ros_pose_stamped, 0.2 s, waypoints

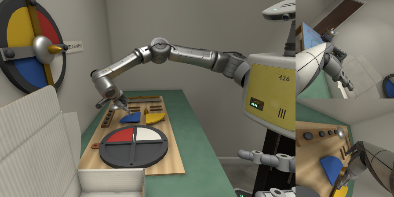R 624 -407 83, -57 -6 -82, 2 -100 6, 74, tips 9 -11 133, 16 112 134, 6 47 80, -11 44 71. L 538 297 249, 81 -59 2, -58 -81 -9, 104, tips 9 10 133, 25 -112 135, 6 -113 135, -11 -113 131. Base. Camera 747 447 452, -26 -90 -34, -96 29 -4
right_pose: {position: {x: 0.6241, y: -0.4072, z: 0.0834}, orientation: {x: 0.953, y: 0.001, z: -0.302, w: 0.032}}
right_gripper: {position: 0.0740}
right_thumb: {thumb_x: 0.0087, thumb_y: -0.0106, thumb_z: 0.1329}
right_index: {index_x: 0.0164, index_y: 0.1125, index_z: 0.1338}
right_middle: {middle_x: 0.0065, middle_y: 0.0467, middle_z: 0.0797}
right_ring: {ring_x: -0.0106, ring_y: 0.0437, ring_z: 0.0713}
left_pose: {position: {x: 0.5378, y: 0.2971, z: 0.2493}, orientation: {x: 0.654, y: -0.246, z: 0.690, w: 0.190}}
left_gripper: {position: 0.1037}
left_thumb: {thumb_x: 0.0088, thumb_y: 0.0099, thumb_z: 0.1331}
left_index: {index_x: 0.0249, index_y: -0.1125, index_z: 0.1348}
left_middle: {middle_x: 0.0065, middle_y: -0.1125, middle_z: 0.1353}
left_ring: {ring_x: -0.0114, ring_y: -0.1132, ring_z: 0.1313}
base: {forward: 0.0000, left: 0.0000, turn_left: 0.000}

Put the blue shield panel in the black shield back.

right_pose: {position: {x: 0.6103, y: -0.4090, z: 0.0583}, orientation: {x: 0.953, y: 0.000, z: -0.302, w: 0.029}}
right_gripper: {position: 0.0737}
right_thumb: {thumb_x: 0.0086, thumb_y: -0.0107, thumb_z: 0.1330}
right_index: {index_x: 0.0164, index_y: 0.1128, index_z: 0.1345}
right_ring: {ring_x: -0.0106, ring_y: 0.0437, ring_z: 0.0708}
left_pose: {position: {x: 0.5376, y: 0.2970, z: 0.2495}, orientation: {x: 0.654, y: -0.246, z: 0.690, w: 0.190}}
